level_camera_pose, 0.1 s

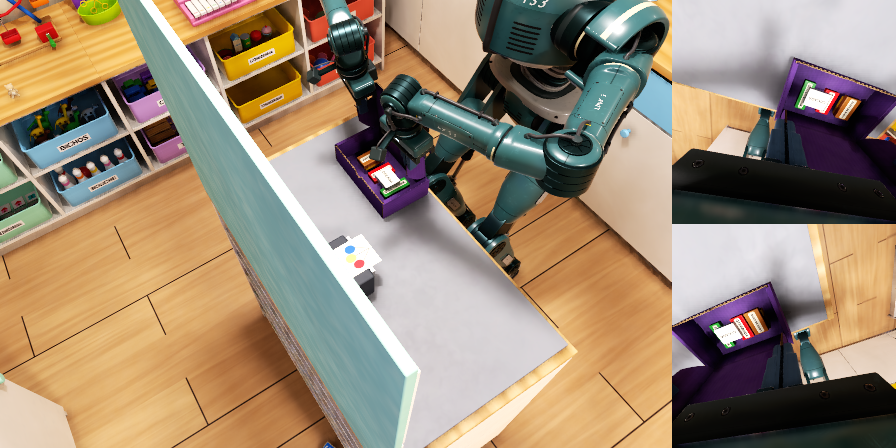R 2 900 878, 13 99 7, -39 -2 92, 2. L 99 900 713, 13 99 8, -58 1 81, 2. Base. Camera 1859, -5 85 53, 100 6 0
R500725470513599507461498592002 L525725428513599508442501581002 B500500500

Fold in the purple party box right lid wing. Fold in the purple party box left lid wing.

R497730466532593518448501586000 L519730427532593518454499589000
